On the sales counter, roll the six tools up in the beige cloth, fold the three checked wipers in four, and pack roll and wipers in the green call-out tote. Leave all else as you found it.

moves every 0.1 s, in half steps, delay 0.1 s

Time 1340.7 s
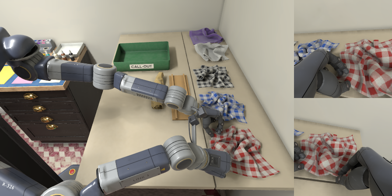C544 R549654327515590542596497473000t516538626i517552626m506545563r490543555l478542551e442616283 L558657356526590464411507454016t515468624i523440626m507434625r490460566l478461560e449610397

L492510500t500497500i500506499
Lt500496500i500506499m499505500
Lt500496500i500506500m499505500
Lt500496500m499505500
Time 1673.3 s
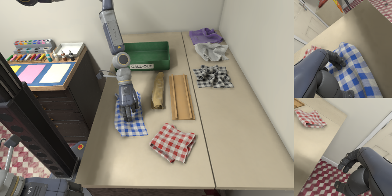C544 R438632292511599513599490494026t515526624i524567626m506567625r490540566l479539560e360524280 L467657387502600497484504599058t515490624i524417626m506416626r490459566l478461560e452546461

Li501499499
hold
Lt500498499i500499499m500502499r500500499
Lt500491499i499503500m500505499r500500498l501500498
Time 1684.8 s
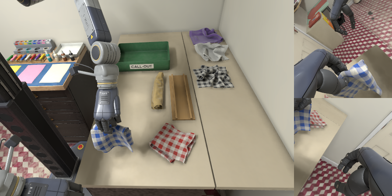C544 R438632292511599513599490494026t515526624i524567626m506567625r490540566l479539560e360524280 L460621341501600500505500600000t515459623i523443625m505445625r490457555l478458551e444524427

hold
hold
hold
hold
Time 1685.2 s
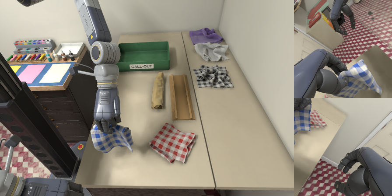C544 R438632292511599513599490494026t515526624i524567626m506567625r490540566l479539560e360524280 L460621341501600500505500600000t515459623i523443625m505445625r490457555l478458551e444524427

hold
hold
hold
hold
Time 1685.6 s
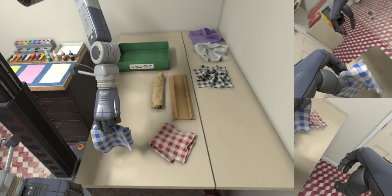C544 R438632292511599513599490494026t515526624i524567626m506567625r490540566l479539560e360524280 L460621341501600500505500600000t515459623i523443625m505445625r490457555l478458551e444524427

L496498498
L496500494e502512498
L496502490e504520496
L497502486e500518492
L495504478e499524486
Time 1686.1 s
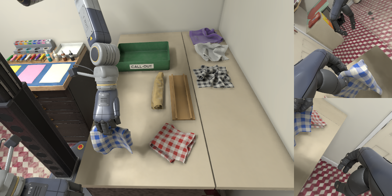C544 R438632292511599513599490494026t515526624i524567626m506567625r490540566l479539560e360524280 L459622340501600500505499600000t515459623i523443625m505445625r490457555l478458551e444526427

L493506476e497526482
L493506476498500500500e497526484
L495506478e497526486
L497506486e498524490
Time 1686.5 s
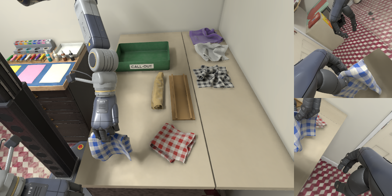C544 R438632292511599513599490494026t515526624i524567626m506567625r490540566l479539560e360524280 L459623334500600500505500600000t515459623i523443625m505445625r490457555l478458551e444531423

L498508496
L498506504498500500500
L498506510
L499508516496500500500
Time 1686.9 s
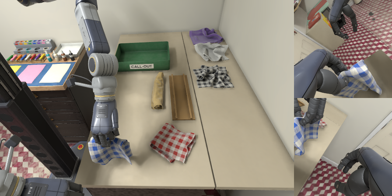C544 R439632292511599513599490494026t515526624i524567626m506567625r490540566l479539560e360524280 L458625332500600499505501600000t515459623i523443625m505445625r490457555l478458551e444534423

L499508518
L499508522496500500500
L501506524
L501506526496500500500
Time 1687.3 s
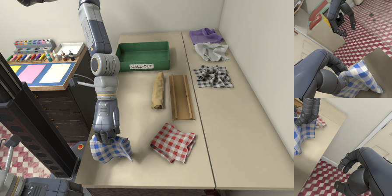C544 R438632292511599513599490494026t515526624i524567626m506567625r490540566l479539560e360524280 L459627335500600497505503600000t515459623i523443625m505445625r490457555l478458551e446535426

L501506528496500502500
L501506528496500502500
L501506528494500500500
L501506528
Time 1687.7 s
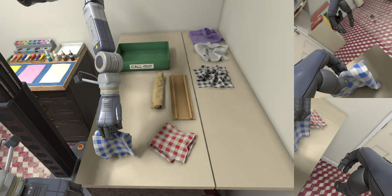C544 R438632292511599513599490494026t515526624i524567626m506567625r490540566l479539560e360524280 L459629341499600494505506600000t515459623i523443625m505445625r490457555l478458551e448536433

L501504526496500500500
L501506526494500500500
L501508526494500500500
L503510526494500502500
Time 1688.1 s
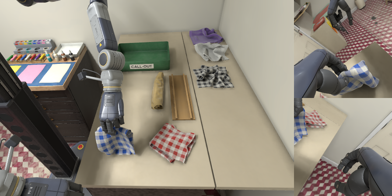C544 R438632292511599513599490494026t515526624i524567626m506567625r490540566l479539560e360524280 L460631347500599490505510599000t515459623i523443625m505445625r490457555l478458551e451539442

L501512526494500502500
L501512526494500500500
L501512524494500500500
L499514522494500500500
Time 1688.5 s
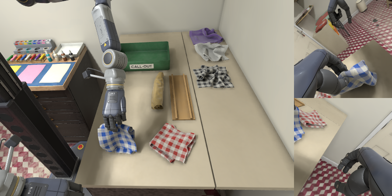C544 R439632292511599513599490494026t515526624i524567626m506567625r490540566l479539560e360524280 L461633351499599486504514599000t515459623i523443625m505445625r490457555l478458551e452543447

L499514522492500500500
L501514524492500500500
L501514524494500502500
L501514524494502502500
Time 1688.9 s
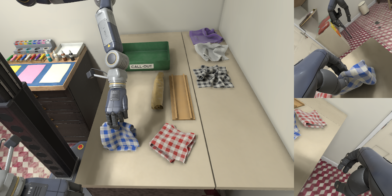C544 R438632292511599513599490494026t515526624i524567626m506567625r490540566l479539560e360524280 L462637356499598480504520598000t515459623i523443625m505445625r490457555l478458551e452552457

L501514524492500500500
L501514524492500500500
L499514522492500500500
L501516520492500500500
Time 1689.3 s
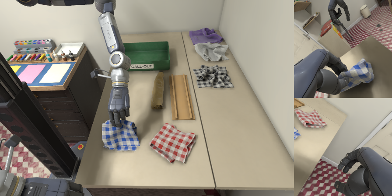C544 R439632292511599513599490494026t515526624i524567626m506567625r490540566l479539560e360524280 L462640360499597475505525597000t515459623i523443625m505445625r490457555l478458551e451558463

L499514518492500500500
L499514518494500500500
L499514516492500500500
L499516518492500502500
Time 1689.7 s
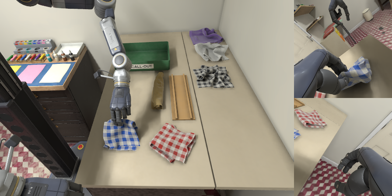C544 R438632292511599513599490494026t515526624i524567626m506567625r490540566l479539560e360524280 L463643364499595470505530595000t515459623i523443625m505445625r490457555l478458551e448566469

L499516518492500502500
L501516518492500500500
L499514516492500500500
L499512514492500500500
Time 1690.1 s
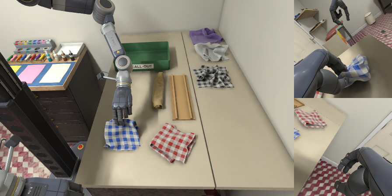C544 R438632292511599513599490494026t515526624i524567626m506567625r490540566l479539560e360524280 L463647367498593464505536593000t515459623i523443625m505445625r490457555l478458551e443574474

L500512512494500500500
L498508510
L500504508498500500500
hold
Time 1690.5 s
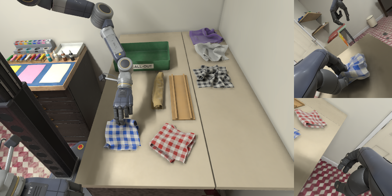C544 R438632292511599513599490494026t515526624i524567626m506567625r490540566l479539560e360524280 L463650369498592460505540591000t515459623i523443625m505445625r490457555l478458551e440579476

hold
hold
L498502504498500500500
L498508508494500502500
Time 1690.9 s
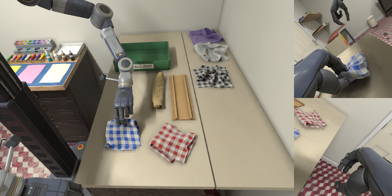C544 R438632292511599513599490494026t515526624i524567626m506567625r490540566l479539560e360524280 L463650370498591459505541591000t515459623i523443625m505445625r490457555l478458551e439580477

L498510510494500502500
L498508510494500500500
L500508508494498500500
L500508508494498500500
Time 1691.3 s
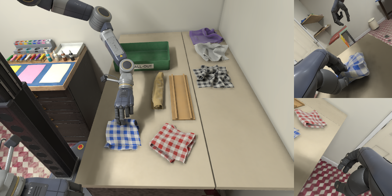C544 R438632292511599513599490494026t515526624i524567626m506567625r490540566l479539560e360524280 L463652371498590456504544589000t515459623i523443625m505445625r490457555l478458551e436584478

L498508508496500500500
L498508510496500500500
L498510510494500502500
L500508508494500502500
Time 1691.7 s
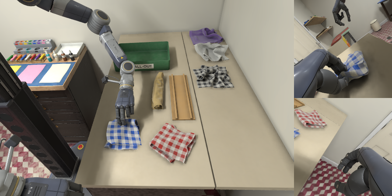C544 R438632292511599513599490494026t515526624i524567626m506567625r490540566l479539560e360524280 L463654372498588452504548587000t515459623i523443625m505445625r490457555l478458551e432589478

L500504506
hold
hold
L498498500504500498500t501490496i499505498m500506497r500500501l500501501
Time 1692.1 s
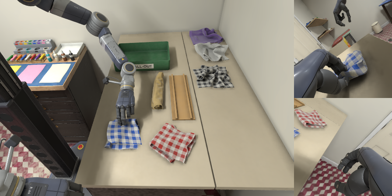C544 R438632292511599513599490494026t515526624i524567626m506567625r490540566l479539560e360524280 L464655373497587450503550587000t515459623i523443625m505445625r490457555l478458551e431590478

L498498500508500498500t500502499i500497499m501496499r500502503l501502503
L498498500510500498500t500516501i501487500m501486500r500502506l501502506
L498496500510500498500t500520502i501484501m501483501r500502509l501502507
L498496500510500498500t499519502i501486501m500485501
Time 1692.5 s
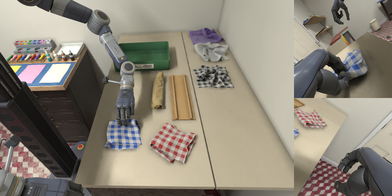C544 R438632292511599513599490494026t515526624i524567626m506567625r490540566l479539560e360524280 L464655373498589455504545589007t516462623i523440625m506441624r490459559l478460554e434587478

L498498498510500500500t500510500m500493500l500501503
L496498500510500500500t500503500i500498500m500498500r500500502
L498498500510500498500t500503500
L498498498510500498500t500501500
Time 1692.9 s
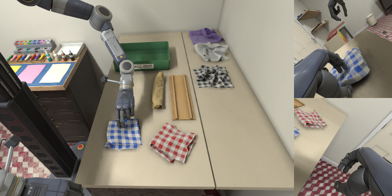C544 R438632292511599513599490494026t515526624i524567626m506567625r490540566l479539560e360524280 L464655373498593463504537593038t515479624i524426626m506426625r490460566l478461559e439580476

L498498500510500498500
L498498500508500498500
L496498500510502500500
L498496500510500500500
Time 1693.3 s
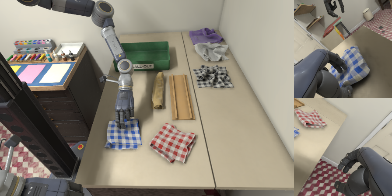C544 R439632292511599513599490494026t515526624i524567626m506567625r490540566l479539560e360524280 L464655372499595469504531595039t515480624i524426626m506427625r490460566l478461559e442576474

L498496498510500498500
L496498500510500498500
L498498500508500498500
L498498500506500498500
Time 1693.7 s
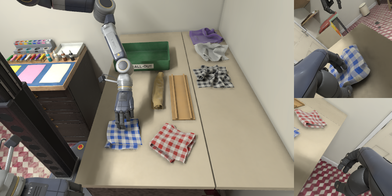C544 R438632292511599513599490494026t515526624i524567626m506567625r490540566l479539560e360524280 L463655372499597477504523597039t515480624i524426626m506427625r490460566l478461559e446570470

L498498502
hold
hold
hold
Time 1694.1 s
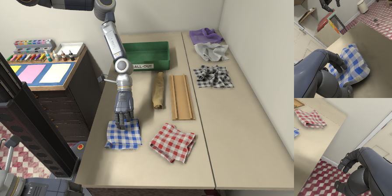C544 R438632292511599513599490494026t515526624i524567626m506567625r490540566l479539560e360524280 L464655372500598479505521598039t515480624i524426626m506427625r490460566l478461559e447568469

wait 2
L498496502
L498494504
L498492504502500500500
L498490504
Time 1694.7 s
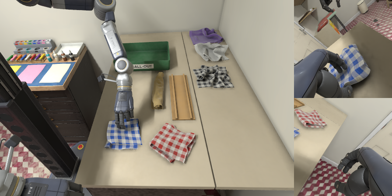C544 R438632292511599513599490494026t515526624i524567626m506567625r490540566l479539560e360524280 L464654372500598480504520598039t515480624i524426626m506427625r490460566l478461559e447566469

L498488506502502500500
L498486508504500502500
L498484506504498502500
L498480506504498500500
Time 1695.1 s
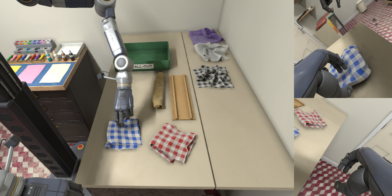C544 R438632292511599513599490494026t515526624i524567626m506567625r490540566l479539560e360524280 L463652373499598482504518598039t515480624i524426626m506427625r490460566l478461559e448563469

L498476508504498500500
L498474508504496500500
L500474508504496498500
L500474508504496498500
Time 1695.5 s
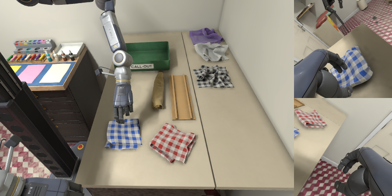C544 R438632292511599513599490494026t515526624i524567626m506567625r490540566l479539560e360524280 L463647374499599485502515599039t515480624i524426626m506427625r490460566l478461559e450556468

L498472510504496500500e504468500
L497474514504494502500
L499472518502490502500
L499470528500484502500
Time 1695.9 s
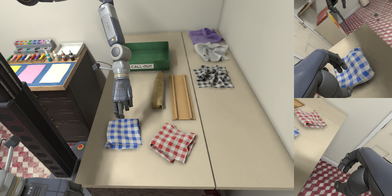C544 R438632292511599513599490494026t515526624i524567626m506567625r490540566l479539560e360524280 L464641377499599488497512599039t515480624i524426626m506427625r490460566l478461559e451548469

L499470538500478502500
L498468544498472504500
L498468550498468504500
L498468552498468504500
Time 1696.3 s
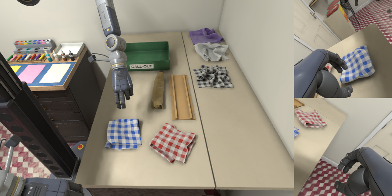C544 R438632292511599513599490494026t515526624i524567626m506567625r490540566l479539560e360524280 L464633386500599487475513596039t515480624i524426626m506427625r490460566l478461559e450533475

L498468552496468506500
L498468554496466506500
L498468552498468504500
L498472546498472504500
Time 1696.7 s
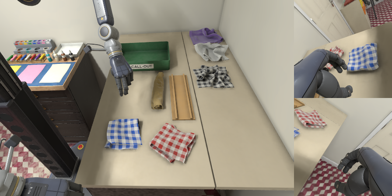C544 R438632292511599513599490494026t515526624i524567626m506567625r490540566l479539560e360524280 L464627396499599484454514588039t515480624i524426626m506427625r490460566l478461559e447525480

L499478538498476504500
L499484528498484502500
L499488520498490502500
L500494510500494502500
